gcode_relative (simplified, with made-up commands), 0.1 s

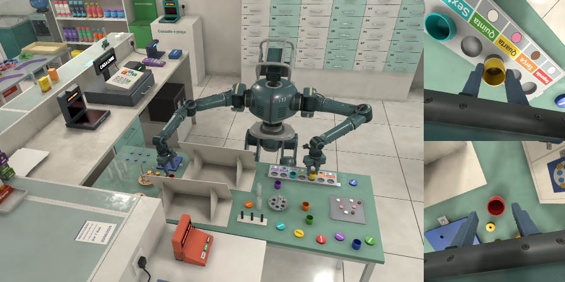R 530 -526 82, 3 18 -98, 99 -16 0, 58. L 386 268 64, 0 1 -100, -42 91 1, 37. Base. Camera 1836 128 1335, -77 -23 -60, -25 97 -6

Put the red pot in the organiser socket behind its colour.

T1 G91 G1 X-0.3 Y0.0 Z-0.2 A-0.2 B0.2 C-0.6 S58.2
T2 G91 G1 X0.0 Y0.0 Z0.0 A0.0 B0.0 C0.0 S30.6
